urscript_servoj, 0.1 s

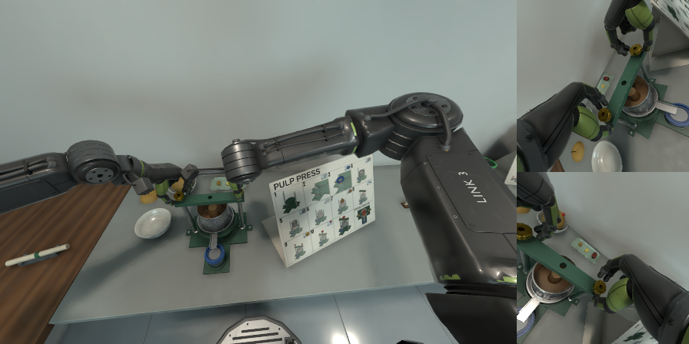R joints 105 15 -102 111 62 -79 97, 454 26 226, 1 0 -100, 100 7 1, 36, tips 15 21 124, 24 72 125, 6 72 125, -10 41 66, -21 40 59. L joints 105 65 -105 120 81 -51 23, 452 202 223, 0 0 -100, -81 59 0, 36, tips 15 -21 124, 24 -72 125, 6 -72 125, -10 -41 66, -21 -39 60. Torso joints 449. Base. Camera 106 -5 623, 73 -6 -68, -8 -100 0
servoj([1.8303, 0.2654, -1.7884, 1.9357, 1.0896, -1.3867, 1.6940]) # right
rq_move(160) # right
set_thumb([0.015, 0.021, 0.124]) # right
set_index([0.024, 0.072, 0.125]) # right
set_middle([0.006, 0.072, 0.125]) # right
set_ring([-0.010, 0.041, 0.066]) # right
set_little([-0.021, 0.040, 0.059]) # right
servoj([1.8278, 1.1407, -1.8311, 2.1011, 1.4079, -0.8875, 0.4068]) # left
rq_move(159) # left
set_thumb([0.015, -0.021, 0.124]) # left
set_index([0.024, -0.072, 0.125]) # left
set_middle([0.006, -0.072, 0.125]) # left
set_ring([-0.010, -0.041, 0.066]) # left
set_little([-0.021, -0.039, 0.060]) # left
set_torso([0.449])
set_base([0.000, 0.000, 0.0000])

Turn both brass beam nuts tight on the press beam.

servoj([1.8124, 0.3842, -1.7851, 1.9609, 1.0988, -1.1354, 1.3189]) # right
rq_move(158) # right
set_thumb([0.015, 0.022, 0.124]) # right
set_ring([-0.010, 0.040, 0.065]) # right
servoj([1.8556, 1.0959, -1.8602, 2.1894, 1.1472, -1.0334, 0.9387]) # left
rq_move(157) # left
set_index([0.024, -0.073, 0.125]) # left
set_middle([0.006, -0.071, 0.125]) # left
set_torso([0.450])
set_base([0.000, 0.000, -0.0001])
